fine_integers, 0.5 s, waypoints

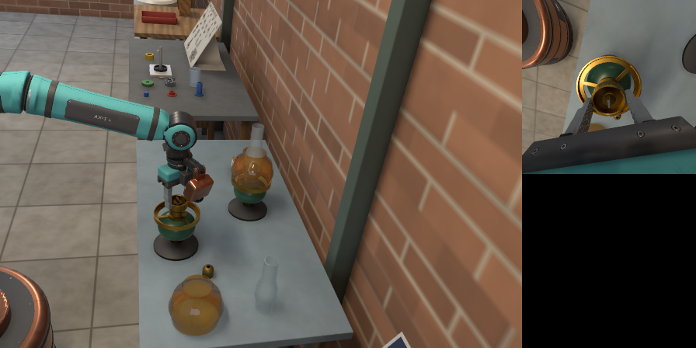R 701 -1 173, 0 0 -100, 82 57 0, 56. Camera 640 -1145 1001, 21 82 -53, 98 -17 12
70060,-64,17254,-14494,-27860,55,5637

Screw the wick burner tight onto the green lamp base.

69988,-3,16924,-27009,-16061,4,4639
